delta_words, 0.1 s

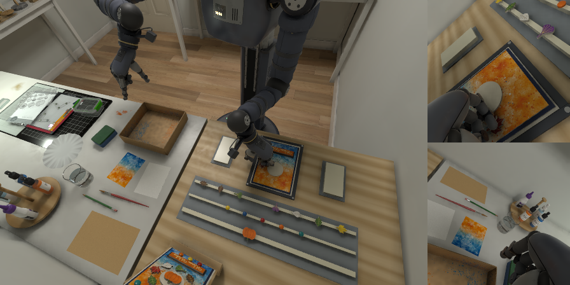R -337 462 567, 0 100 0, -60 0 -80, 65, tips 15 -8 124, 15 99 126, 6 44 74, -10 40 66, -21 39 59. L 93 698 360, -12 99 5, -92 -13 36, 14, tips 17 -26 106, 17 -67 106, 6 -43 74, -10 -40 66, -22 -39 60. Base. Camera 705, -9 83 55, 99 11 0

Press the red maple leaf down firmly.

R down 1 near 1 tipaway 0 open 1t500501500i500504499m500500500r500500499l500500500 L left 1 down 5 tipaway 1 open 1t500500500i500499502m500500500r500500500l500500500 B500500500
